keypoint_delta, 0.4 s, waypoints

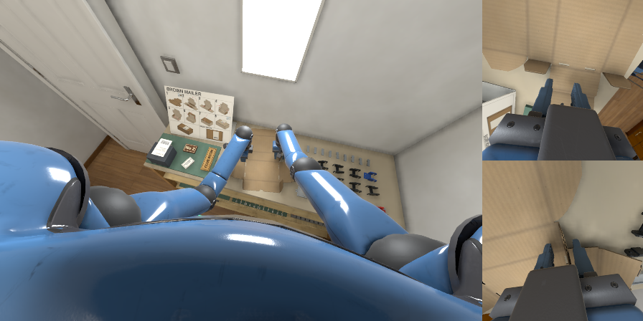R 236 867 470, 10 99 -12, 99 -11 -10, 36. L 15 798 432, 1 100 4, -10 4 -99, 36. Base. Head 9 63. Camera 1751, 0 89 45, 100 0 0

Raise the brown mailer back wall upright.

R507500503500500500501500500 L507501500502499504499500495 B500500500 E501498
